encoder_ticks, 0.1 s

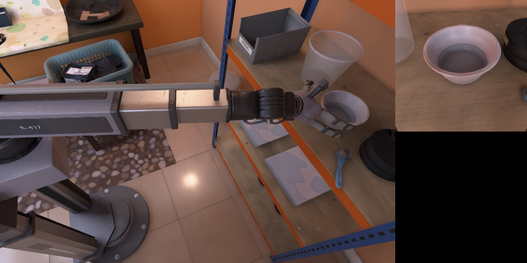R joints 20 101 101 33 -30 53, 912 -245 94, 91 -4 -42, -4 -100 0, 126, tips 18 -89 137, 18 89 137, -18 89 137, -18 -89 137. Torso joints 816. Camera 398 -491 601, 21 51 -83, 92 -38 0
2278,101,101,2427,1703,2650,126,18,-89,137,18,89,137,-18,89,137,-18,-89,137,816

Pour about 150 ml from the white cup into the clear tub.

2278,100,100,2441,1713,2636,126,18,-89,137,18,89,137,-18,89,137,-18,-89,137,788
